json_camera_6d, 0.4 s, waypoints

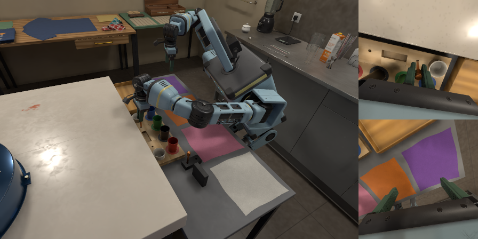R -63 -343 1320, -7 76 65, -27 -64 72, 110. L -204 -8 1094, -16 79 60, -48 -59 65, 15. Base. Camera 1604, 7 -76 -65
{"right": {"position": [-0.063, -0.343, 1.320], "rotation": [-0.961, 0.121, -0.248, -0.266, -0.639, 0.721], "gripper": 0.110}, "left": {"position": [-0.204, -0.008, 1.094], "rotation": [-0.862, 0.184, -0.472, -0.480, -0.591, 0.648], "gripper": 0.015}, "base": [0.000, 0.000, 0.000]}

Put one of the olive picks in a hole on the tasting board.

{"right": {"position": [-0.063, -0.343, 1.320], "rotation": [-0.961, 0.121, -0.248, -0.267, -0.639, 0.721], "gripper": 0.110}, "left": {"position": [-0.205, 0.000, 1.101], "rotation": [-0.862, 0.184, -0.472, -0.480, -0.592, 0.647], "gripper": 0.009}, "base": [0.000, 0.000, 0.000]}
